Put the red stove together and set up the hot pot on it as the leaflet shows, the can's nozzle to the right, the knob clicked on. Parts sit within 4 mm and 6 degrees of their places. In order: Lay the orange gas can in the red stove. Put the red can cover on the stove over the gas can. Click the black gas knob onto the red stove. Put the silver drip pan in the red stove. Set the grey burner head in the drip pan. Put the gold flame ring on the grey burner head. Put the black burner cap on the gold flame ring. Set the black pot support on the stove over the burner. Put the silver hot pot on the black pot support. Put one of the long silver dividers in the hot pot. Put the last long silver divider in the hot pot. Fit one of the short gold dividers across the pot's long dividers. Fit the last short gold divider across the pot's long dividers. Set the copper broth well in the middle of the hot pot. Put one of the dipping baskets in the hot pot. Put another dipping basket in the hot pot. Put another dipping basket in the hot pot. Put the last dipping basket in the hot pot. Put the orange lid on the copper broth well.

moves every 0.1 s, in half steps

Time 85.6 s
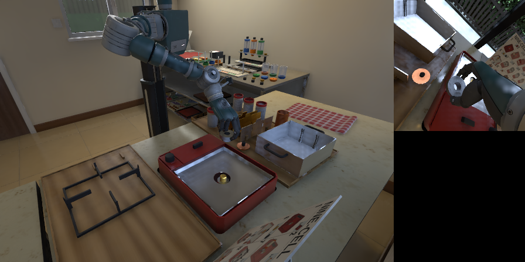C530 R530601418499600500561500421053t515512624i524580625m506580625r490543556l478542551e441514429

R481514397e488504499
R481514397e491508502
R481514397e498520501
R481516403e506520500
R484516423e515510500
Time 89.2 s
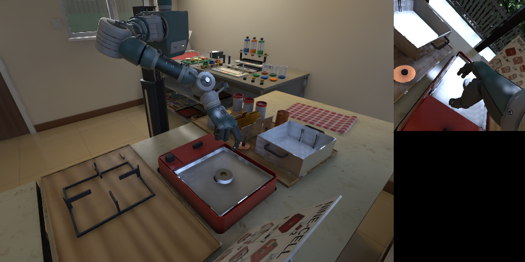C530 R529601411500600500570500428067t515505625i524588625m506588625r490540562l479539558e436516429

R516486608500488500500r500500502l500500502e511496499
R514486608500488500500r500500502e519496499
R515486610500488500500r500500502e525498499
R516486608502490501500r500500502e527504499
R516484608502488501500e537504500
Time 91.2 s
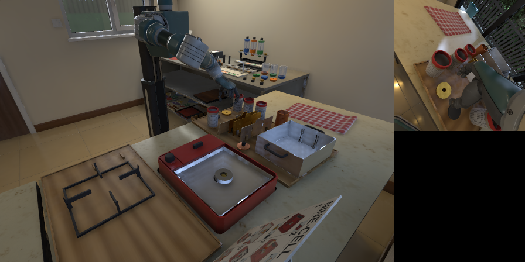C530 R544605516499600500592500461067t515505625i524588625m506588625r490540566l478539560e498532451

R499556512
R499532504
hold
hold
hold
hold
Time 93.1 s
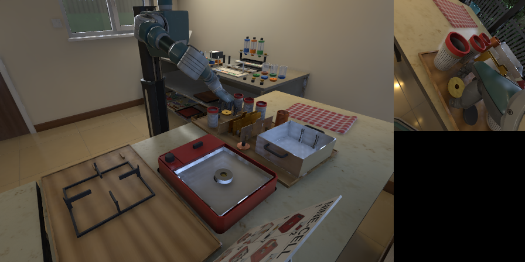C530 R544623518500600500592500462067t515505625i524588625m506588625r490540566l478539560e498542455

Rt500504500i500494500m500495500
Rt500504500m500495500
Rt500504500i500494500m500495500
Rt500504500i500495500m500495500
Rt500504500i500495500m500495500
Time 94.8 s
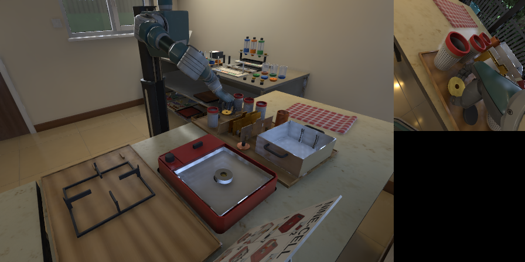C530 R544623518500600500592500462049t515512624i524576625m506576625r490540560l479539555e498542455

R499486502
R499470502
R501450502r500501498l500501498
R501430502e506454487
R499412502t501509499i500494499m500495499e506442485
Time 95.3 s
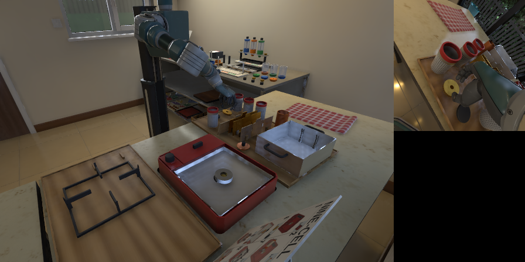C530 R544613518501600500592499462032t515523623i523570624m506571624r491540557l479540552e498537453

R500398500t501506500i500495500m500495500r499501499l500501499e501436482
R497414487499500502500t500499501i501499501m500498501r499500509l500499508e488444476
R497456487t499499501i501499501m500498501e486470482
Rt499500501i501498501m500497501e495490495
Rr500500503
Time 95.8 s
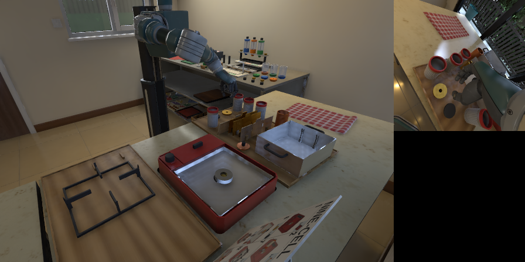C530 R543597516500600500592500462026t515526624i524566625m506566625r490540565l478539559e497526449

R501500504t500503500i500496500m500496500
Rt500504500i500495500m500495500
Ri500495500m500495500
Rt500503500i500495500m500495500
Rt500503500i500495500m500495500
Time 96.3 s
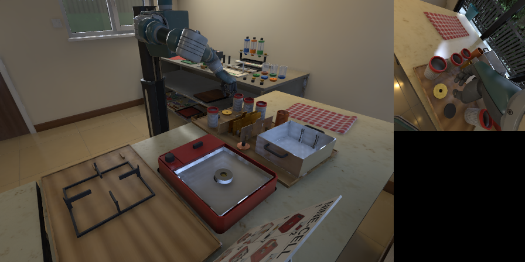C530 R543597516500600500592500462014t515530624i524560625m506559625r490540566l478539560e497526449

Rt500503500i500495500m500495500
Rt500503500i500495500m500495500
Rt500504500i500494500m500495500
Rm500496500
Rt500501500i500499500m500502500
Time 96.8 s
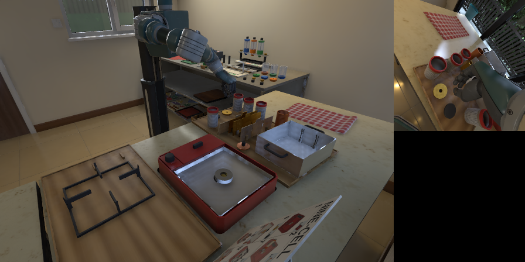C530 R543597516500600500592500462002t515535624i524552626m506552625r490540566l478539560e497526449

R499508504500496500500t500494500i500512500m500512500
R498518506500492500500t500489500i500518500m500518500
R500544508500486500500t500484500i500521500m500520500
R501574513500480500500t500482500i499520500m500519500e496536505
R499580512500480500500t500481500i499519500m500518500e496536505
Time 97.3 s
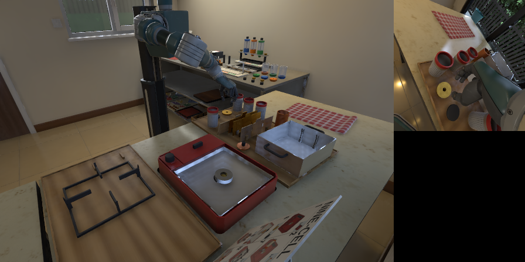C530 R544606517500600500596500471038t515521624i524573626m506574625r490540566l478539560e497530449

R497564510500484500500t500485500i500514500m500514500e495532505
R498536508501490498500e495520503
R499514504
hold
hold
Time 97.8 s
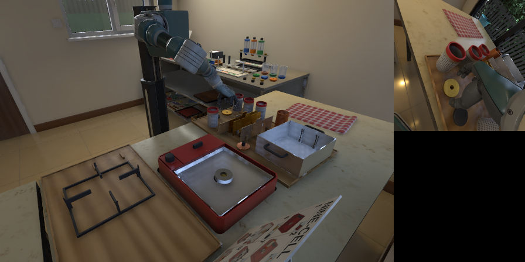C530 R544615518500600500598500479066t515506624i524587626m506588625r490540566l478539560e496535450

hold
R501518504
R501536504
R499542504
R499536502
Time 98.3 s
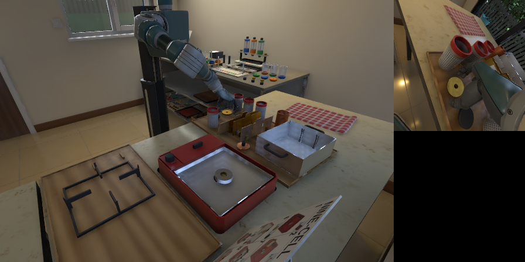C530 R544622518500600500598500479067t515505624i524587626m506588625r490540566l478539560e495539451

R499522502e503508505
Re505498504
hold
hold
R499496502t500502500i500501499
R499494502t500507500i500499500m500498500r500500499l500500499
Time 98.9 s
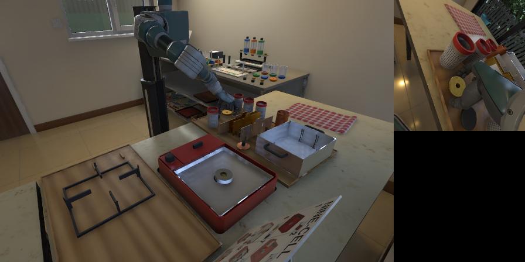C530 R544624519501600500598499479067t515506624i524587626m506587625r490540566l478539560e496540452

R499494502t500512500i499497500m500495500r500500497l501500498
Rt501516499i499493500m500492499l501500497
Rt500501500i500498500m500499500r500500501l500500501
Ri500496500m500495500l500500502
Rt500502500i500498500m500498500l500500502
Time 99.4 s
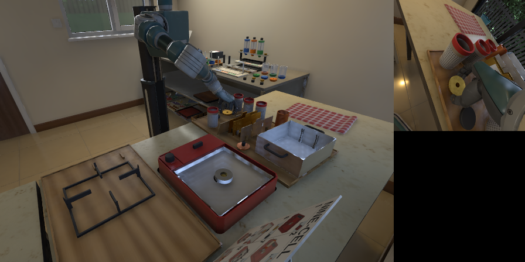C530 R544623519500600500598500479054t515514624i524583625m506583625r490540565l479539559e496540452

Rt500510500i500496500m500495500r500501498l500501498
Rt501516498i500494499m500495499r500500497l501500497
Rm500494499
Ri499492499m500491498r500500497l501501498
Rt500513498r500500497l501501498
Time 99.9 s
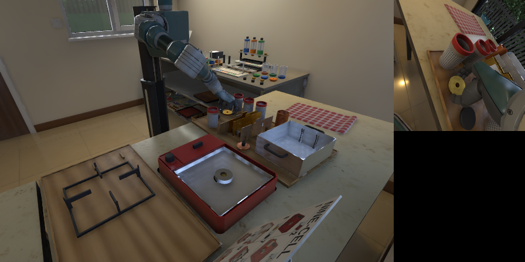C530 R544623518500600500598500479049t515517624i524582625m506581625r490540563l479539557e496540452

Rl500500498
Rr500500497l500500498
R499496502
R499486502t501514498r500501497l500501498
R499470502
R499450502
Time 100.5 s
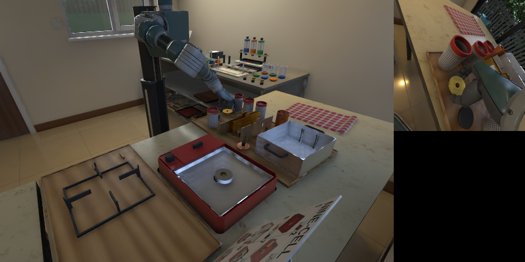C530 R544621518500600500598500479049t515517624i524581625m506580625r490541558l478540553e496538451

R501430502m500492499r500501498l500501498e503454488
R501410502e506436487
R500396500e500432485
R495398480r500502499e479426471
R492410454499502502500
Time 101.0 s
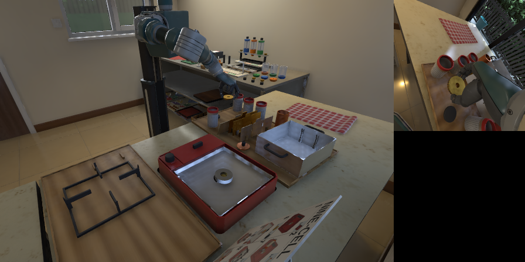C530 R544597517501600500598499479048t515517624i523581625m506579625r490542556l478542551e495523447

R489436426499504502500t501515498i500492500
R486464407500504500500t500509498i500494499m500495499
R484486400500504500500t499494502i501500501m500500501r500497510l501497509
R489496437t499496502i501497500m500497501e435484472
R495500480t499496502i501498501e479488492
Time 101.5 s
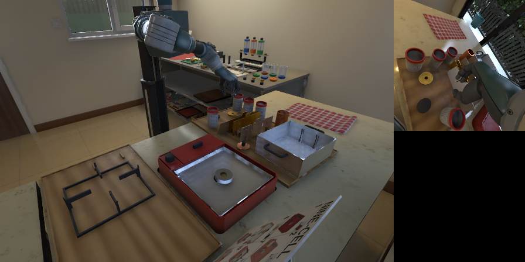C530 R540588495500600501597500476029t515528624i524573625m506571625r490540563l479539557e473513434

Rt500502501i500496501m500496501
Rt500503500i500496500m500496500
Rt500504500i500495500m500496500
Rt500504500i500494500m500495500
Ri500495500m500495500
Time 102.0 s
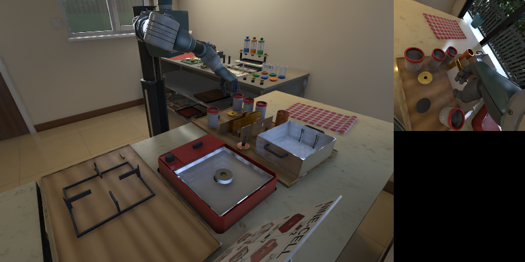C530 R540587495500600500597500476019t515532624i524565626m506565625r490540566l479539560e474512434

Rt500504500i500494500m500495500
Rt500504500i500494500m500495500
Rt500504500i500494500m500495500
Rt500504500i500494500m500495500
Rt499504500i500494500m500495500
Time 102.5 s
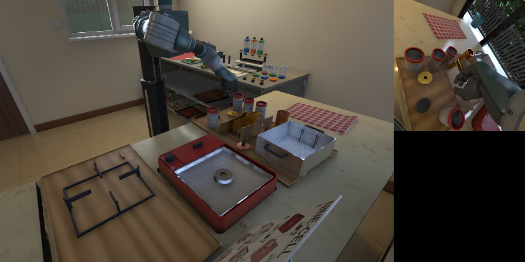C530 R540588495500600500597500476006t516536624i524558626m506558625r490540566l479539560e474512434

Rt499498500i500499500m500501500
R504500509500506500500t500491500i499509500m500508500
R506502514500512500500t500485500i500516500m500515500
R512520524500522500500t500482500i500520500m500518500
R518540532500530500500t500481500i500519500m500518500
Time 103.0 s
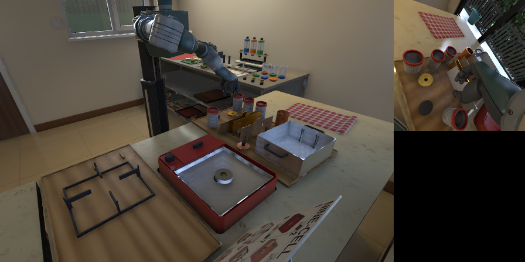C530 R541588497500600500595500470022t515528625i524565626m506566625r490540566l479539560e479515437

R520554539498536499500t500481500i500519500m500518500e575554544
R520558539498538499500t500486500m500513500e573558551
R518558538500536500500e562558553
R519558536500536500500
R519556536498536499500
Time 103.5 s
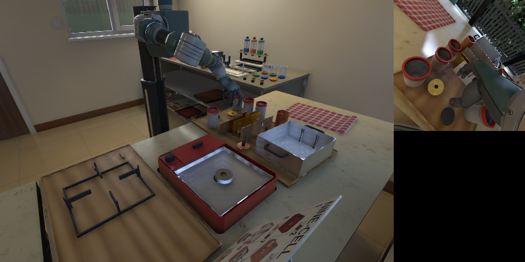C530 R547605507500600500578501438066t515506625i524587626m506587625r490540566l479539560e497530450

R519554536498536499500
R516546531501530498500
R512534524500522500500
R504518514500512500500
R500506506
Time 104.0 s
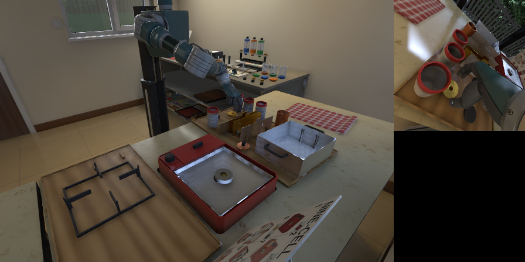C530 R551615514500600500561500421066t515506625i524587626m506587625r490540566l479539560e504543461

hold
hold
R499516504e503502505
R498534506
R498540506
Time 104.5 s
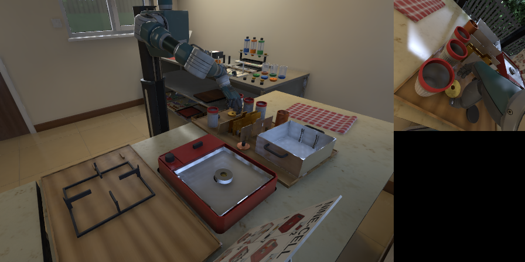C530 R551619514500600500561500421066t515506625i524587626m506587625r490540566l479539560e504544462

R499534502
R499520502
hold
hold
Rt500502500i500499500m500497500
Rt500505500i500497500m500495500
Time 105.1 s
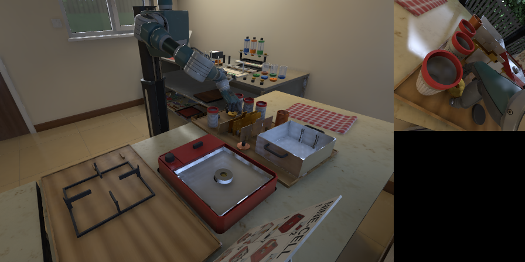C530 R551624514500600500561500421066t515506625i524587626m506587625r490540566l479539560e503547463

hold
Rt500504500i500497500m500495500
Rt500504500i500497500m500495500
Ri500496500m500495500
Rt500504500m500495500
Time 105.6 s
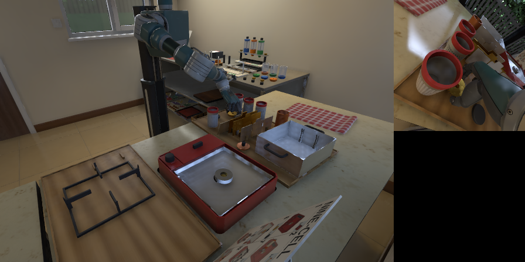C530 R551624514500600500561500421055t515511625i524583626m506580625r490540566l479539560e503547463

Rt500498500i500496500m500495500
Ri500495500m501500500
Ri500494500m500501500
Ri500494500
Rt501510499i499496499m500494499l500501499
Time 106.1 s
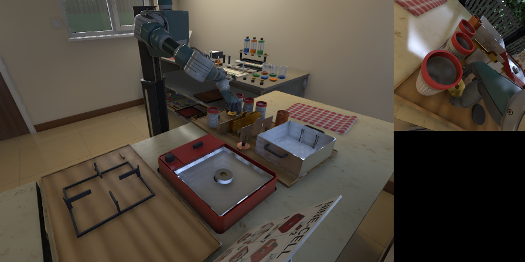C530 R551624514500600500561500421053t515509625i524577626m506578626r490540566l479539560e503547463

Rt501521497i499492498m500489497r500500497l500500498
Rt502530495i498489497m500486496l501500497
Rt502527496i499487498l501500497
R499498502t502528495i499485498m500487497r500500497
Rl501500497
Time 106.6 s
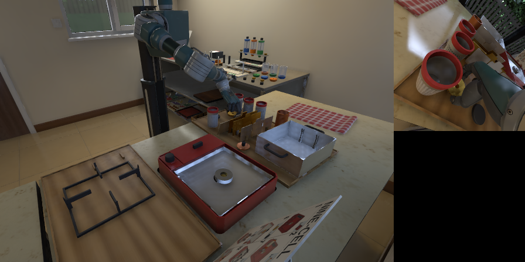C530 R551624514500600500561500421048t515513624i524577626m506575625r490540562l479539556e503547463

Ri498485497r500500497l500500498
hold
R499498502m499487496r500500497l500500498
R499488502
R499478502
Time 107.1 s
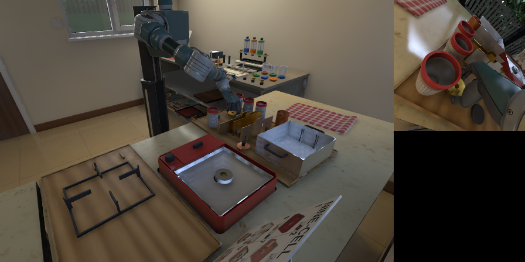C530 R551622514500600500561500421048t515513624i524576626m506575625r491540558l479539553e503547463

R499472502r499501498l500501499
R501474502e505482495
R501482502
Rr500502499l500501499
hold
hold
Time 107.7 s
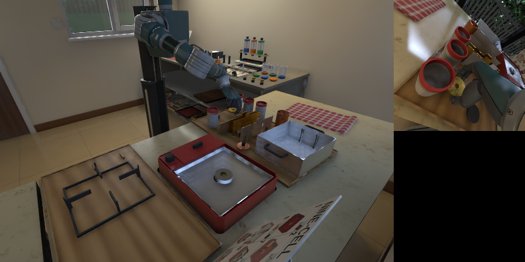C530 R551618514500600500561500421048t515513625i524576626m506575625r490542556l478540552e504544462

R498472499
R497442495
R495420480e492452469
R491416458e479442455
R487426434e458444441
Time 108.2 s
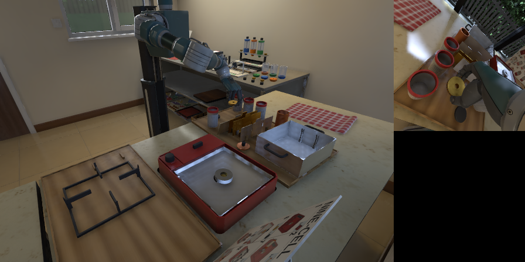C530 R550603509500600500561500421048t515513625i524576626m506575625r490542556l478541551e502535456

R482444416e440450433
R479464405t500528494r500501500l500501500e426456432
R478480399e416466437
R477494396e411478446
R476502398e410478452
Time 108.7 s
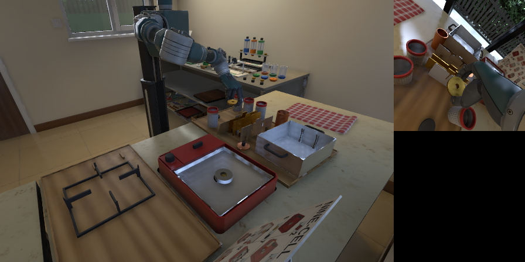C530 R545595483500600501561500421048t514513624i524576626m506575625r490543556l478542551e481524438

R476508398
R479510397
R477512396
R476510398e422490482
R476510398t503527495e429484486
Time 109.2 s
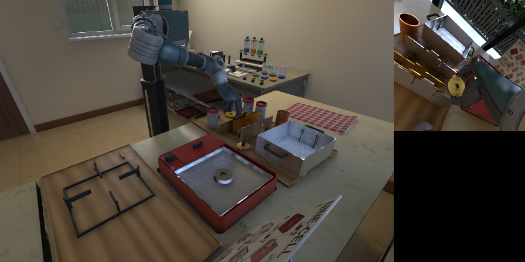C530 R539597458500600501561501421048t514513624i524576626m506575625r490543556l478542551e458521430

R478510399498500499500
R476512398
R477510396
R477510396
R478510399e469490500
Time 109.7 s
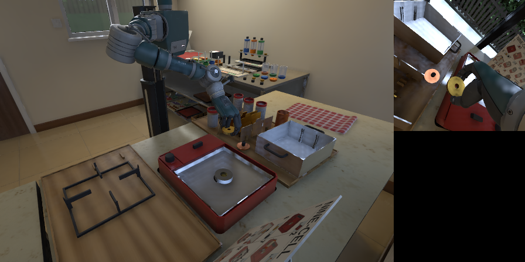C530 R533601426500600500561500421048t515513624i524576626m506574625r490543556l478542551e442520429

R476510398499500502500e477490500
R479508397
R476510398
R476512400
R476514400
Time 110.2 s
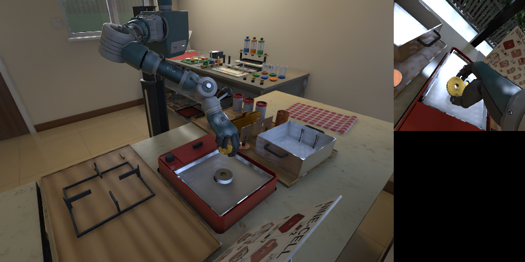C530 R527605398500600501561501421048t515513624i524576626m506574625r490543556l478542551e438519429

R479514405e515502500
R484514425
R490510447
R492506475
hold
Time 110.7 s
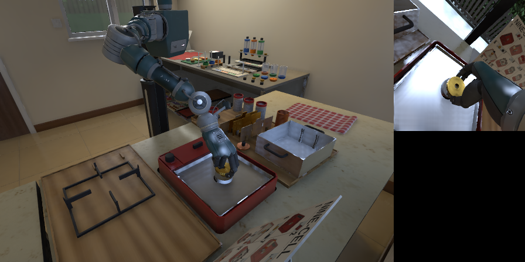C530 R524608380500600500561500421048t515513624i524576626m506574625r490543556l478542551e441520429

R499498504
hold
R501500504
R501510502
R501520502
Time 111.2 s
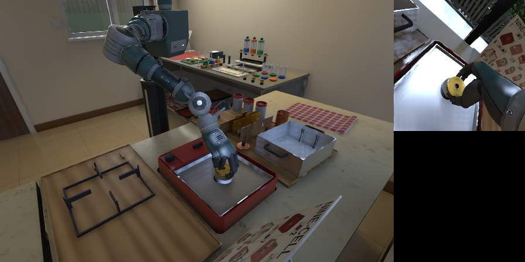C530 R524609380500600500561500421048t515513624i524576626m506574625r490543556l478542551e442521429

R501522502
R499520502
R499510504
hold
R497504503
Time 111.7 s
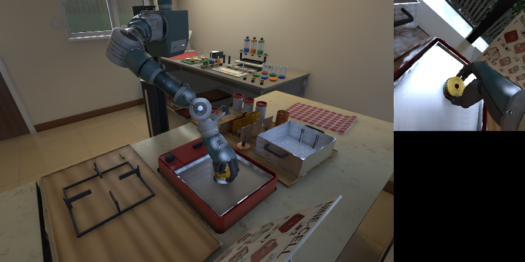C530 R524613379500600500561500421047t515512624i524576625m506574625r490543556l478542551e443523429

hold
Rt501521497i499490498m500491498
R498502501t500507500i500497500m500497500
R499500502t500499500i500501500m500501500
Rt500499500i500501500m500501500
R498496506
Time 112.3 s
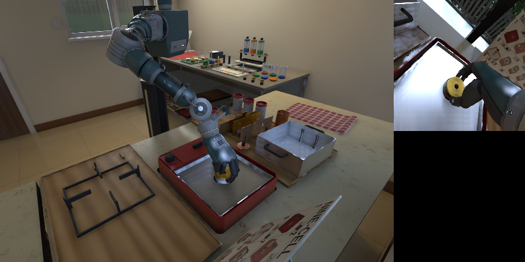C530 R524613379500600500561500421051t515510624i524577626m506575625r490543556l478542551e444523429

R498484520500494500500t500500499i500501500m500501500
R499470541500486500500t500496500i500504500m500505500
R501468573500476500500i500508500m500509500r500498503l501498502
R501476602500466500500t500499500m501506499r500499503l500499503e463482500
R501480616500462500500t500502500i500503500m501501499r500498507l501498506
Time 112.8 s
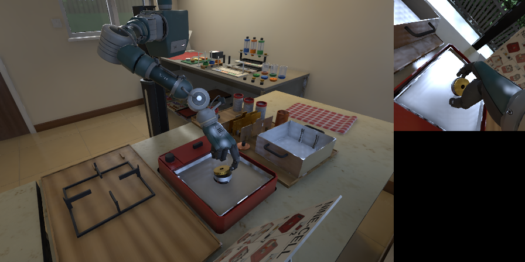C530 R525608392500600500574500432064t515507624i524584626m506587625r490542558l478540553e436519429

R501480616502462501500m501499500r500500504
R502480613502462501500t500502500i500499500m500498500r500499503l500500503
R504480611502460501500r500500502l500500502
R504480613502460501500m500498500l500500502
R502480613502462501500r500500502e489490501
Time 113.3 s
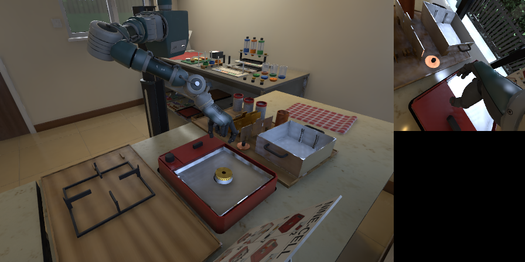C530 R525603422500600500593500462060t515509624i524584626m506584625r490541564l478540558e428517430

R502480613501462498500r500500502e494490500
R502480611501462498500e502488499
R502480611502462501500r500499501e509492498
R504480611502462501500
R502480613502460501500
